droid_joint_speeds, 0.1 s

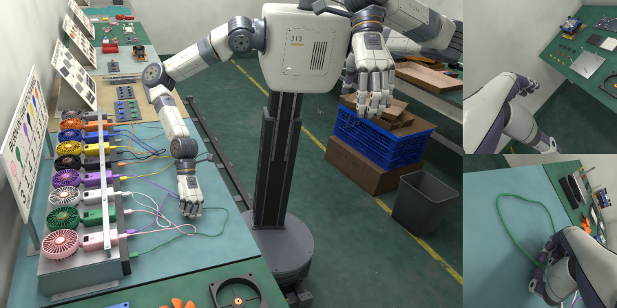R joints -15 59 -19 106 30 -31 3, 428 -387 -2, 14 -24 -96, 87 49 1, 2, tips 18 32 106, 19 56 108, 7 44 73, -10 40 65, -22 39 58. L joints 104 12 -74 81 66 -97 64, 607 -15 498, 0 0 -100, -100 0 0, 96, tips 15 12 123, 21 -106 124, 4 -106 125, -13 -107 122, -28 -104 102. Torso joints 792. Base. Camera 1285 -321 791, -84 6 -54, 4 100 5

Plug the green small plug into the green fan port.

[0.03, 0.01, 0.00, 0.02, 0.01, -0.03, 0.00, 1.00, 0.000, 0.000, 0.000, 0.000, 0.000, 0.000, 0.000, 0.001, -0.012, 0.000, 0.000, -0.013, 0.000, 0.010, -0.012, 0.00, 0.01, 0.00, 0.00, 0.00, 0.00, 0.00, 0.00, 0.000, 0.000, 0.000, 0.000, 0.000, 0.000, 0.000, 0.000, 0.000, 0.000, 0.000, 0.000, 0.000, 0.000, 0.000, 0.000, 0.000, 0.000, 0.00]
